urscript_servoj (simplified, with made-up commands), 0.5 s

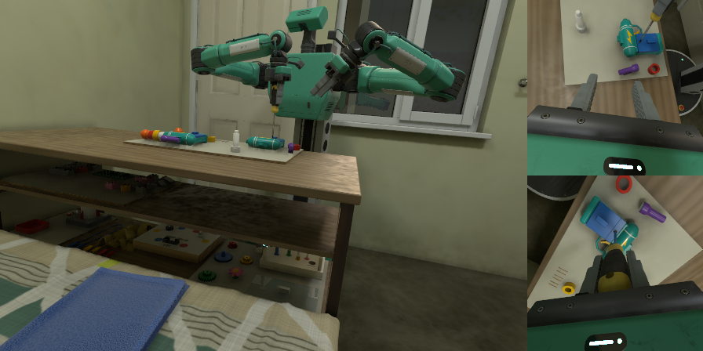R joints 92 10 -80 104 94 -99 -58, 460 71 953, 0 0 -100, 45 89 0, 33. L joints 75 67 -63 106 121 -78 -51, 539 268 987, -1 -67 -74, -100 0 1, 50. Torso joints 528. Camera 1447 623 921, -84 -49 -23, -52 85 8
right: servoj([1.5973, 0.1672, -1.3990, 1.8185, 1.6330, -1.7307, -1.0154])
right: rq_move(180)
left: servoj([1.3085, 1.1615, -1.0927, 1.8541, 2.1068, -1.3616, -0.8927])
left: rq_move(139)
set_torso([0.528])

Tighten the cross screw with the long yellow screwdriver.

right: servoj([1.5980, 0.1669, -1.4095, 1.8196, 1.6298, -1.7231, -0.0478])
right: rq_move(202)
left: servoj([1.3092, 1.1611, -1.0925, 1.8532, 2.1071, -1.3624, -0.8926])
